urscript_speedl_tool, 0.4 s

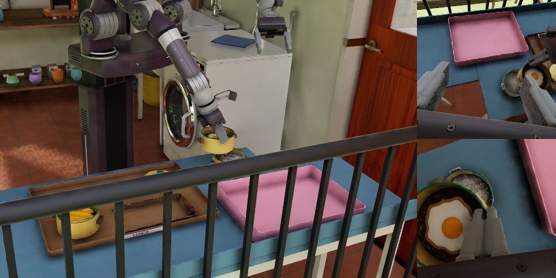R 88 702 1490, 43 89 14, 31 -1 -95, 5. L 256 444 1698, 10 64 -76, -100 6 -8, 94. Base. Camera 851, 2 43 90, 100 -6 0

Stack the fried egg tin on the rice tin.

speedl(in_tool([0.013, -0.016, 0.029, 0.07, -0.01, -0.14]), a=5) # right
rq_move(255) # right
speedl(in_tool([0.000, 0.000, 0.000, 0.00, 0.00, 0.00]), a=5) # left
rq_move(0) # left
set_base([0.000, 0.000, 0.000])
